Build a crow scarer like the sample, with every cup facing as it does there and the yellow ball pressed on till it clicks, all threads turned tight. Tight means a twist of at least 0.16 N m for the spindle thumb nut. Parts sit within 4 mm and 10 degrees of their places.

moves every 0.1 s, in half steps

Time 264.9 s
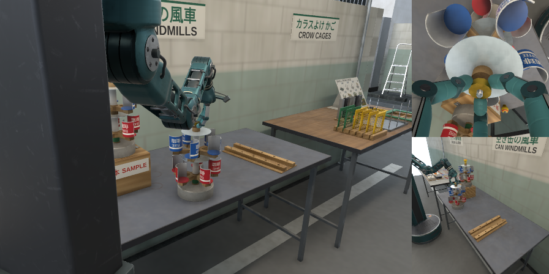C518 R491581541479597512449499414024t500480652i518510652m482510652e479552461

R498498498500564500500
R498498498500586500500t500511495i483490491m515491492
R496498500500598500500t500513494i481489489m517490490
R496498500500602498500t500514494i480488489m518490490
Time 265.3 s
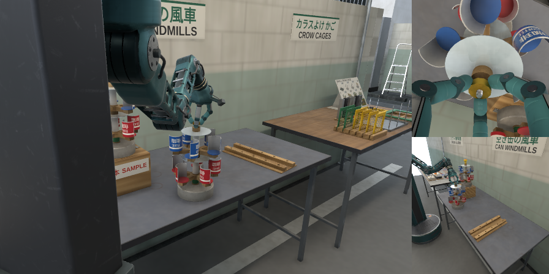C518 R491581541489597522408499460023t500480652i517510652m483510652e472553461

R496498500500602498500
R496498502500602500500
R496498502500590500500
R498498502500572498500
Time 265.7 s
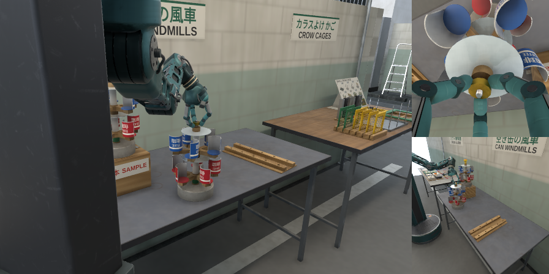C518 R490581541506597524404500527023t500480652i517510652m483510652e466544467

R498498502498546500500
R500498502498520500500
R500498500500506500500
hold
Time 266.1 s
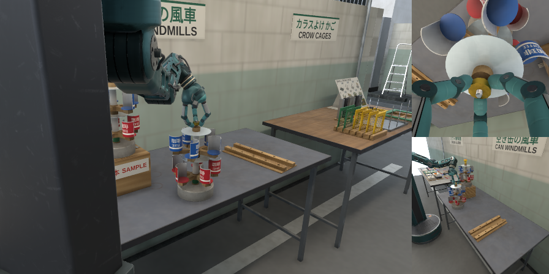C518 R490581541510597522409500541023t500480652i517510652m483510652e465537470

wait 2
Rt500507497i490494495m509495496
R500498500500496500500t500501500i499500500m501500500
R500498500500482500500t500499500i501500500m499500500
R502500500500466500500t500498500i501501500m499501500
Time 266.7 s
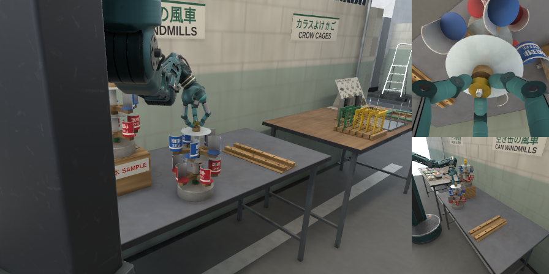C518 R490581541509597523407500536026t500478652i519511653m482510652e465538470

R502500500500434500500t500498499i501501499m498501499
R504500500500406500500t500498499i502501499m497502499
R506502498500392500500t500497499i503501499m497502500
R506502500500388500500
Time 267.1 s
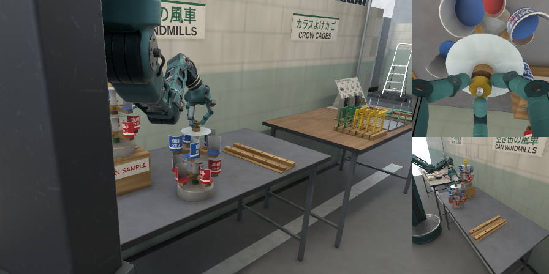C518 R490581541494597523403500477032t500475651i521512652m480512651e469551463

R506500500500388500500t500498500i502501500m498501500
R504500502500394500500t500499501m498501501
R502500502500416500500
R502500502500442500500
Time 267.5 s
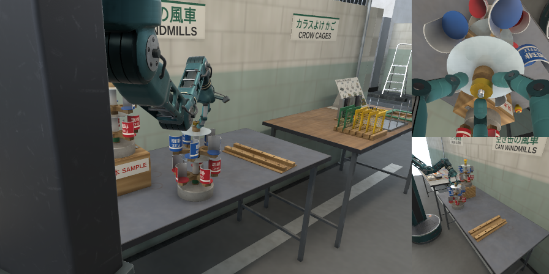C518 R491581541481597513444500417036t500473652i523513652m477513652e478553461

R500500500500470502500
Rm499500500
hold
hold
hold
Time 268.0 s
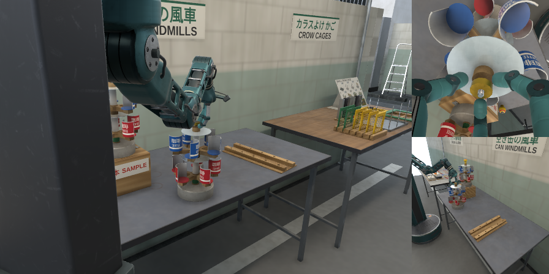C518 R491581541478597511455500411037t500473652i523513652m476514652e480551461

Rt500503500i499499500m502499500
Rt500505500i497498500m504497500
hold
Rt500505500i497498500m504497500
Rt500504500i497498500m504497500
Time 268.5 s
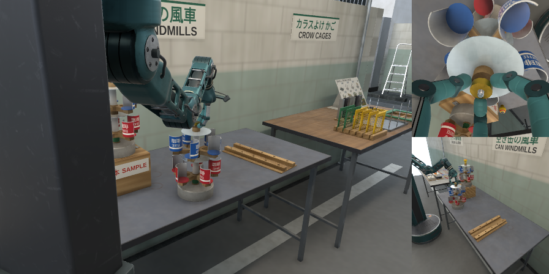C518 R491581541478597511455500411029t500478652i520512652m480511653e480552461

Ri496498500
Rt500503498i495497498m506497497
Rt500509496i488493494m513492493
Rt500515492i481489489m520488488
Ri481489489
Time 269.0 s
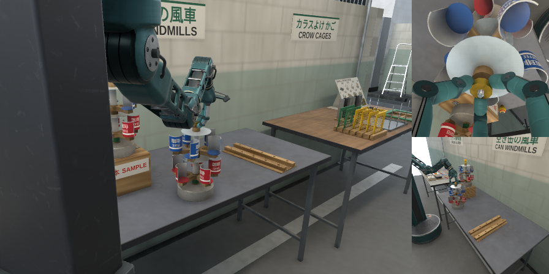C518 R491581541478597510455499411023t500481651i519511652m482510652e480552461

R502498500502504500500
R502498498502524500500
R500498498500550500500
R500500496500576500500
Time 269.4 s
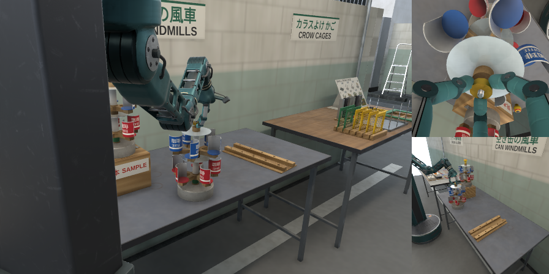C518 R491581541481597516435500424023t500482651i518511651m483510652e477553460

R498500496500592500500
R498498496500600500500
R496498498498602500500
R496498498500602500500
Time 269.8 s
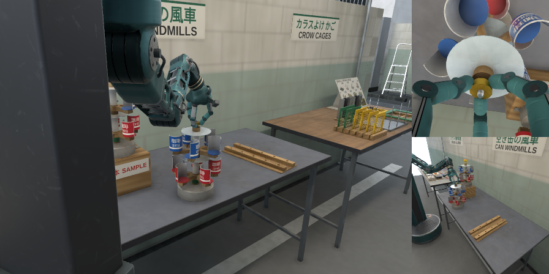C518 R491581541496597524401499487023t500481651i518511651m483510652e470551463

R496498498500598498500
R496498498500580498500
R498498498500560500500
R498498498500532500500
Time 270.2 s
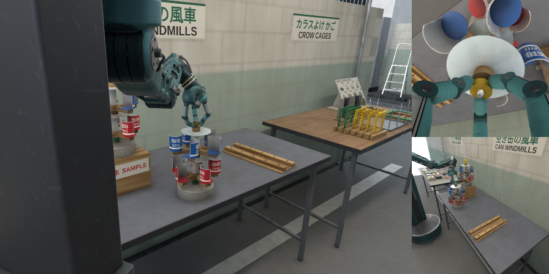C518 R491581541509597523408500539023t500481651i518511651m483510652e465539469

hold
hold
Rt500510495i486492493m514492492
R500498500500498500500t500503499i495497498m505497498
R500498500500484500500t500499500i501500500m499500500
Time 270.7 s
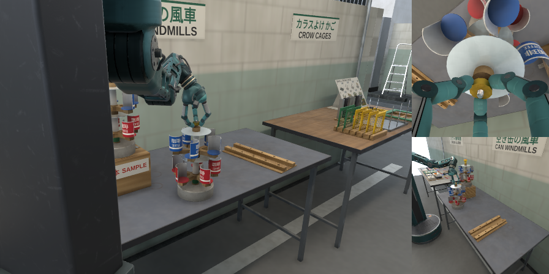C518 R491581541510597522408501540024t500481651i519511651m482510652e465537470

R500498500500464500500t500499500
R500500498500434502500t500499500i501501500m498501500
R502502500500406502500t500498500i502501500
R504502500500392500500t500497499i503502500m497502500
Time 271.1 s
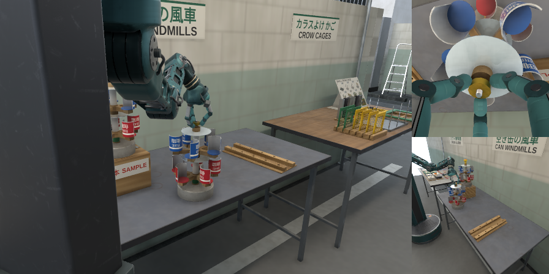C518 R490581541499597524400499497029t500478652i520512652m480511652e468548465

R504500502502388500500
R504500502502388500500t500498499i501500500m497502500
R506500502500394500500t500498500i501500500
R504500500500418500500t500498501
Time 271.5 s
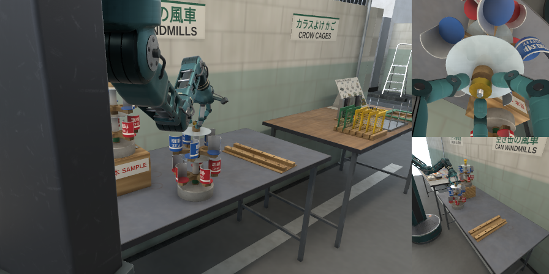C518 R491581541482597516433500426035t500475651i522513652m477513652e476553460

R502500500502444500500
R500500500502470500500i501501501
hold
R500500500t500499500
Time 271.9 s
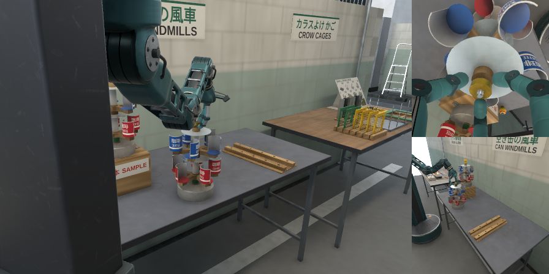C518 R491581541479597511455501411037t500473652i523513652m477513652e479552460

hold
Rt500502500i497498500m502499500
Rt500504500i495497500m504498500
hold
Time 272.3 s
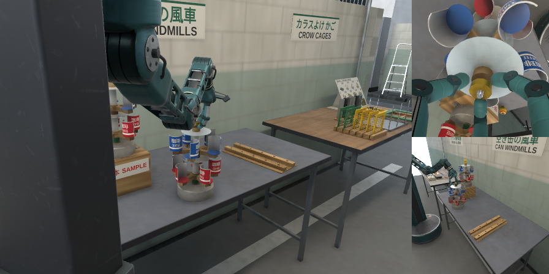C518 R491581541479597511455501411032t500475652i521512653m479512652e479552460

Rt500504500i495497500m504498500
Rt500504500i496498500m504498500
Rt500504500i499499499m501499500
Rt500502499i495497497m504498498
Rt500507496i487493493m512493494
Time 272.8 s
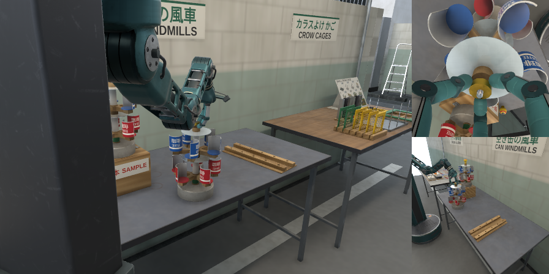C518 R491581541479597511455501411027t500479652i519511653m481511653e479552460

Rt500513493i480489489m519489489
Rt500514493i479488488m520488488
R500498500500504500500
R500498498500524500500m519489489
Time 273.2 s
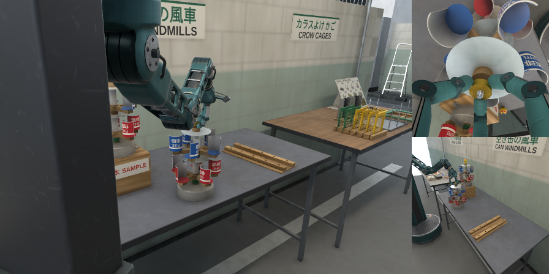C518 R491582541479597511454500411023t500481651i518510652m482510652e479552460

R500498498500550500500
R498498496500576500500
R496498496500592500500
R496498498498600500500
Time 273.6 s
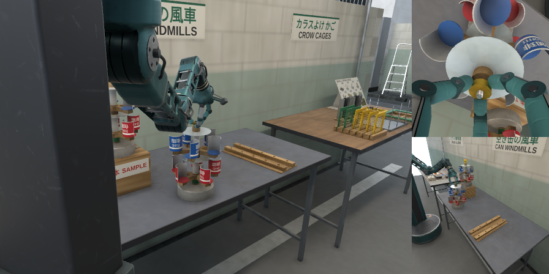C518 R491582541487597520417500444023t500480651i517510652m482510652e473554461

R496498498498602500500
R496498500500602498500
R496498500500598498500
R496498500500580498500
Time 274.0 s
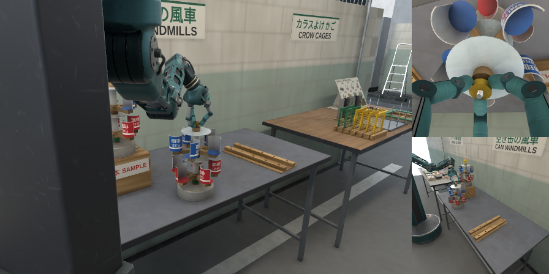C518 R491582541504597523401500514023t500481651i518510652m483510652e466545467

R496498502500558500500
R498498500500532500500
hold
R498498500500502500500
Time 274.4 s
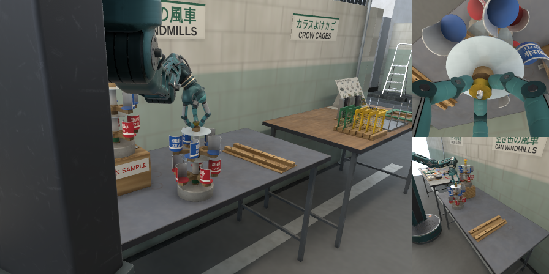C518 R491582541510597521409501541023t500480651i518510652m483510651e465536471

hold
hold
Rt500510496i484491492m514492493
R500498500502496502500t500503499i494497498m505497498
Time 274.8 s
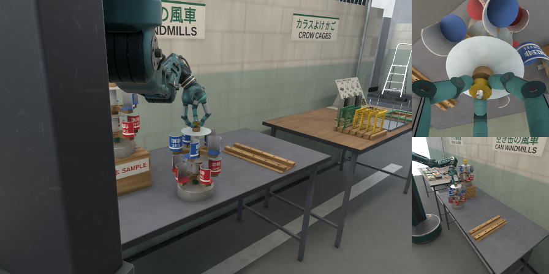C518 R491582541510597521409501541024t500480651i518510652m483510652e465536471

R500498500502484502500t500499500i501500500m499500500
R500498500502466502500t500499500
R502500500500434500500t500498500i501501500m499501500
R504502500500406500500t500498499i502501499m498501499
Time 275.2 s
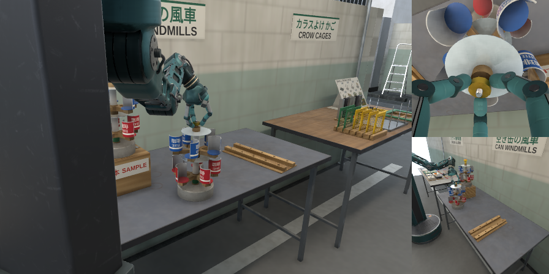C518 R490581541501597523400499506028t500477652i520511653m481511652e466544467

R506502500500392500500t500498500i503501500m497502500
R506500500502390500500t500498499i502501499
R506500500502390502500i502501500
R504500502500394502500t500499500i502501500m498501500
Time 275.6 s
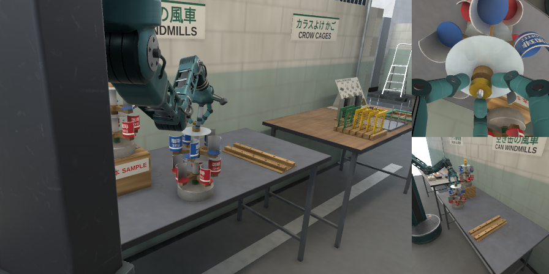C518 R491581541483597517426499433033t500475651i522513652m479512652e474553461

R504500502500416500500t500498501
R502500502502442500500m498501501
R500502500502470500500
Rt500499501
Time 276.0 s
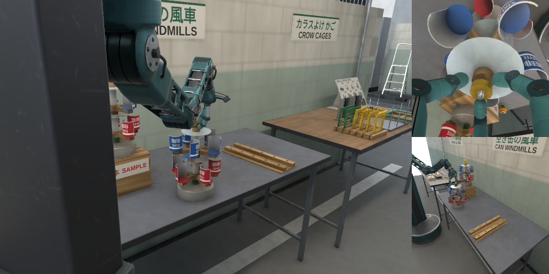C518 R491582541478597511455500411037t500473652i523513652m476514653e480552461

hold
hold
Rt500505500i497498500m505497500
hold
Rt500505500m505497500
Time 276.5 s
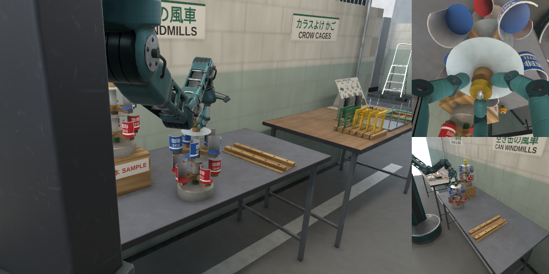C518 R491582541478597511455500411032t500476652i521512652m479512653e480552461

Rt500505500i496498501m505497500
Rt500504500m501499499
Ri496498500
Rt500504498i495497497m507496497
Rt500509495i488493493m515492493
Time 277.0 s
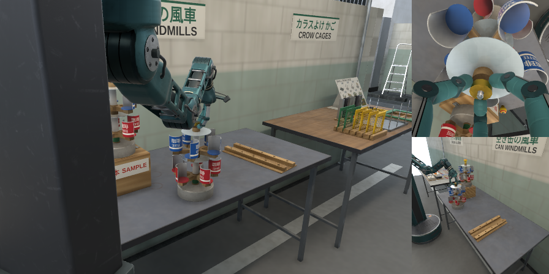C518 R491582541478597511454500411026t500480653i519511653m481511653e480552461

Rt500512495i486492492m517490492
Rt500511495
R500498498500514500500
R500498496500538500500
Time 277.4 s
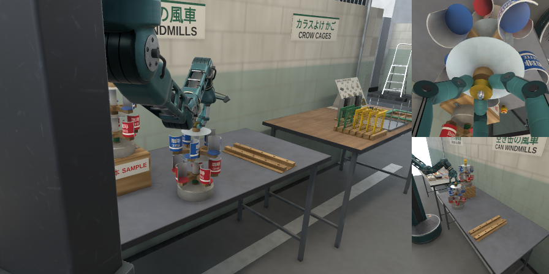C518 R491582541479597511451500413023t500481652i518511652m483510652e479552460

R500498496498562500500
R498498496498584500500
R496498494498598500500t500511495i485492492m516491492
R496498494500602500500t500513494i483491491m518490491
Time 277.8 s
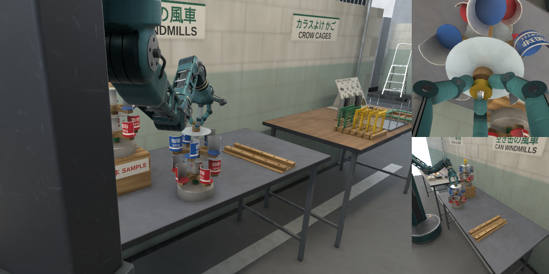C518 R491582541488597521412499452023t500481652i518510652m483510652e473553461

R496498496500602498500t500514493i481490489m520489489
R494498496498602498500t500515493i480489489
R494498498498590500500
R496498498498570500500
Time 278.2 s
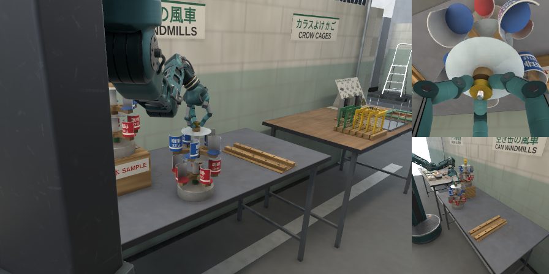C518 R491582541505597523402499522023t500481652i518510652m483510652e466544467

R496496498498544500500
R498496498500520500500t500512494i483491491m517490491
Rt500514493i481490489m519489489
Ri480489489m520489489
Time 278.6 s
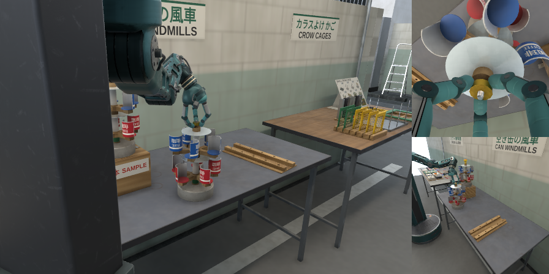C518 R491582541510597522409500541023t500481652i518510652m483510652e465537470

Rt500513494i482490490m518490490
Rt500507497i491495496m510495496
Rt500499500i499500500m501500500
R498498498500490500500i501500500m499500500
R498498498500476500500t500499500i501501500m499501500
R500498498500450502500t500499499i502501499m499501499
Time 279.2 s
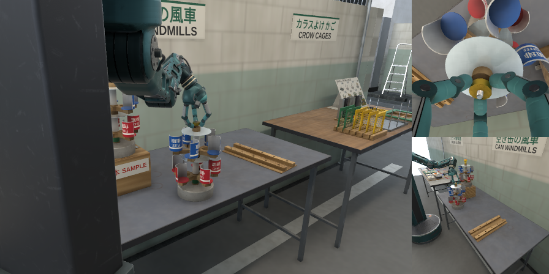C518 R491582540508597522406500534027t500479652i519511652m481511653e465540469

R502500500500418502500t500498499m498501499
R504500500500396500500t500495500i504502500m495503499
R504500500502390500500t500494501m496502500
R504500502502390500500
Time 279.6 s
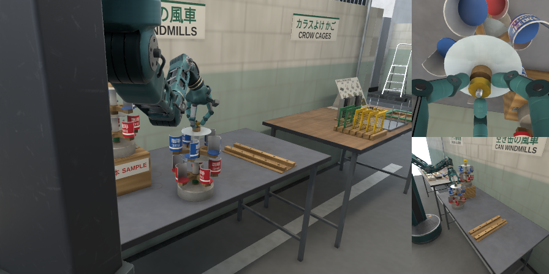C518 R490581541491597522406499467035t500474652i522513652m477513652e470552462

R504500502500390500500t500498500
R504500502502404500500
R504500502502430502500t500501500
R502500500500458502500
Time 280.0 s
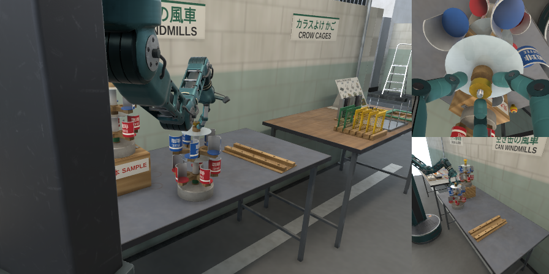C518 R491581541479597512447499415038t500472652i523513652m477513652e478553460

R500498500500482500500
hold
hold
hold
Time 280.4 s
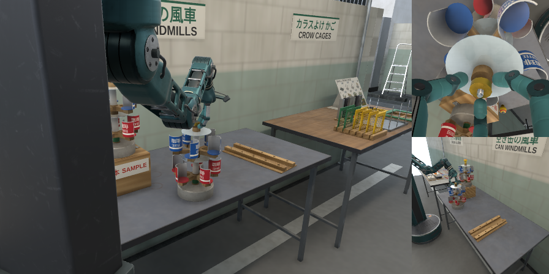C518 R491581541478597511454500411037t500473653i523513652m477513652e480552461

Rt500505500i497498500m504498500
hold
Rt500505500i496498500m504498500
Rt500505500i496498500m504498500
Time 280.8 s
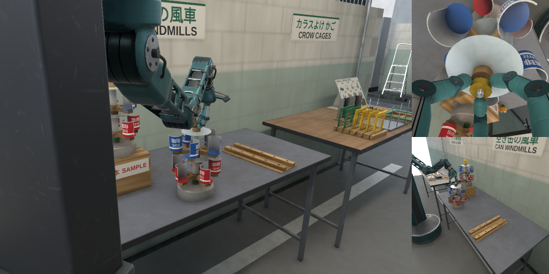C518 R491581541478597511454499411028t500478653i520511652m481511652e480552461

Ri496498500m504498500
Rt500501500i500500501m501499500
Rt500507497i493496497m507496497
Rt500513494i485491492m515492492
Rt500517491i480488488m520489488
hold
R500500498500512500500
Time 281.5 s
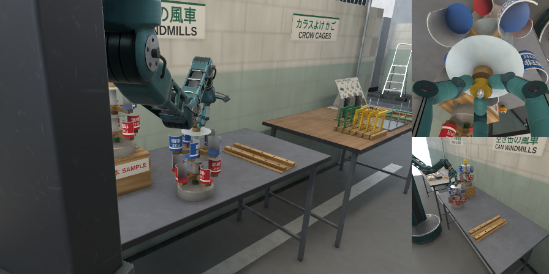C518 R491581541478597511454499411023t500481652i518510652m483510652e479552461

R500500496500536500500t500515493m518490490
R498500496500562500500
R496500496500584500500
R496500496500598500500
